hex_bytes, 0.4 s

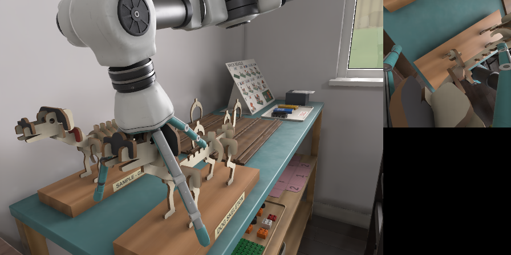R -53 240 395, 13 97 20, 99 -12 -5, 175, tips 0 -125 186, 115 66 182, -108 62 186. Base. Camera 342, -1 29 96, 100 5 0

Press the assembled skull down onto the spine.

80E80A85C7AA87C7FB000800800800800800800800800800800800800
